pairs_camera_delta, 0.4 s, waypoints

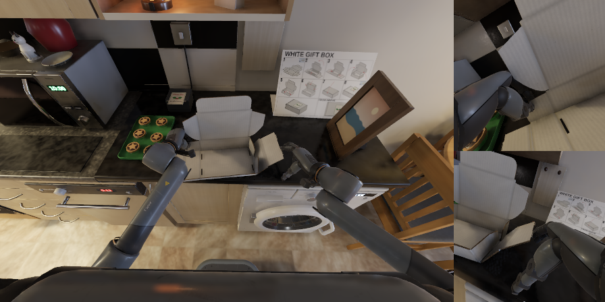R 214 45 644, -41 29 87, -1 -95 31, 96, tips 17 -12 122, 29 105 124, 6 106 125, -13 40 66. L -160 -31 699, 20 27 94, 16 94 -30, 0, tips 15 -43 121, 24 -56 126, 6 -56 125, -14 -43 56. Base. Head 1 52. Camera 590, 0 -61 -79

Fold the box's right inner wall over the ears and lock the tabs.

R: position x=-42 y=+7 z=-21 rotation rx=+7.6 ry=+9.1 rz=+6.6 thumb thumb_x=+0 thumb_y=+0 thumb_z=-1 index index_x=+0 index_y=+0 index_z=+0 middle middle_x=+0 middle_y=+0 middle_z=+0 ring ring_x=+0 ring_y=+0 ring_z=+0 | L: position x=+0 y=+4 z=+4 rotation rx=-0.6 ry=+0.1 rz=+0.0 thumb thumb_x=+5 thumb_y=-26 thumb_z=-13 index index_x=-2 index_y=+22 index_z=-9 middle middle_x=+0 middle_y=+15 middle_z=-8 ring ring_x=+0 ring_y=+0 ring_z=+0 | base forward=+0 left=+0 turn_left=+0.0 | head pan=+0.3 tilt=-0.4
